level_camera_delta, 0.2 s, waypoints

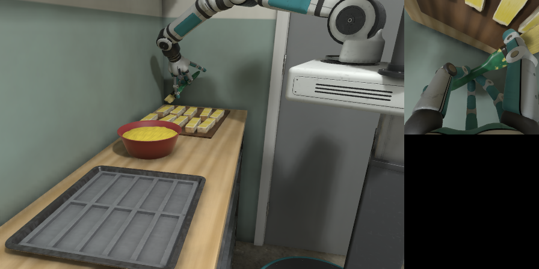R -69 243 1410, 31 77 55, -70 -21 68, 18, tips 0 -17 147, 89 -29 145, 10 13 146, -11 14 147, -96 -31 142. Base. Camera 1205, 1 34 94, 100 -2 0

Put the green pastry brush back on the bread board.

R514507496493515510485t499530479i501500500m499480490r503476486l500500500 B500500500
